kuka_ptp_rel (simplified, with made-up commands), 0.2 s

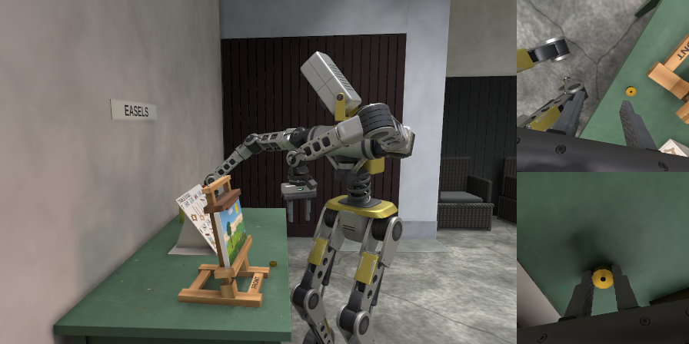R joints 36 87 -83 60 115 -49 22, 241 -666 701, 0 0 -100, -85 -53 0, 25. L joints 107 16 -116 111 102 -65 -33, 347 22 871, -4 -1 -100, 86 -51 -3, 48. Torso joints 366. Base. Camera 1212 782 1198, -66 -74 -14, -74 67 -1

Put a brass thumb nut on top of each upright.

R: PTP_REL {A1 1.07, A2 2.23, A3 0.75, A4 1.98, A5 -1.06, A6 -1.74, A7 0.19}
R: GRIP(0.4)
L: PTP_REL {A1 -5.18, A2 -5.68, A3 -1.66, A4 -7.13, A5 -3.25, A6 1.78, A7 -11.98}
